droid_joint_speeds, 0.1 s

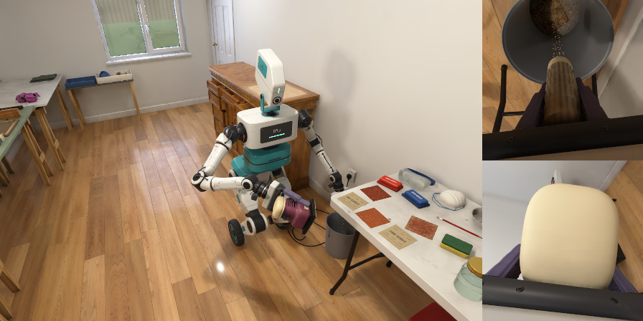R joints 43 50 -37 106 -123 35 93, 646 -171 875, 80 53 -28, -18 -23 -96, 98. L joints -26 35 -2 84 29 -28 11, 328 460 363, 49 8 -87, -15 99 1, 46. Torso joints 175. Base. Camera 1350 -732 1669, -79 33 -52, 41 91 -4

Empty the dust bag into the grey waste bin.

[0.00, 0.00, 0.00, 0.00, 0.00, 0.00, 0.00, 0.31, 0.00, 0.00, 0.00, 0.00, 0.00, 0.00, 0.00, 0.65, 0.000, 0.000, 0.000, 0.00]
